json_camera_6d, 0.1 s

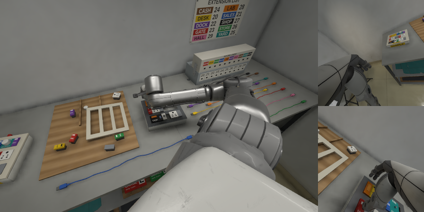R -74 -27 803, -1 67 74, -32 -71 63, 74, tips 11 6 134, 26 96 135, 7 96 135, -11 44 71. L -623 454 22, 0 70 72, 79 44 -42, 104, tips 9 10 133, 25 -112 135, 6 -113 135, -11 -113 131. Base. Head -52 46. Camera 641, 0 -69 -72
{"right": {"position": [-0.074, -0.027, 0.803], "rotation": [-0.947, 0.235, -0.219, -0.321, -0.707, 0.631], "gripper": 0.074, "thumb": [0.011, 0.006, 0.134], "index": [0.026, 0.096, 0.135], "middle": [0.007, 0.096, 0.135], "ring": [-0.011, 0.044, 0.071]}, "left": {"position": [-0.623, 0.454, 0.022], "rotation": [0.609, -0.570, 0.552, 0.793, 0.436, -0.425], "gripper": 0.104, "thumb": [0.009, 0.010, 0.133], "index": [0.025, -0.112, 0.135], "middle": [0.006, -0.113, 0.135], "ring": [-0.011, -0.113, 0.131]}, "base": [0.000, 0.000, 0.000], "head": [-0.916, 0.801]}

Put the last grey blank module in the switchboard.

{"right": {"position": [-0.082, -0.026, 0.782], "rotation": [-0.891, 0.326, -0.316, -0.454, -0.670, 0.587], "gripper": 0.075, "thumb": [0.011, 0.005, 0.134], "index": [0.026, 0.097, 0.135], "middle": [0.007, 0.096, 0.135], "ring": [-0.011, 0.043, 0.071]}, "left": {"position": [-0.622, 0.454, 0.021], "rotation": [0.609, -0.571, 0.551, 0.793, 0.437, -0.424], "gripper": 0.104, "thumb": [0.009, 0.010, 0.133], "index": [0.025, -0.112, 0.135], "middle": [0.006, -0.113, 0.135], "ring": [-0.011, -0.113, 0.131]}, "base": [0.000, 0.000, 0.000], "head": [-0.914, 0.801]}
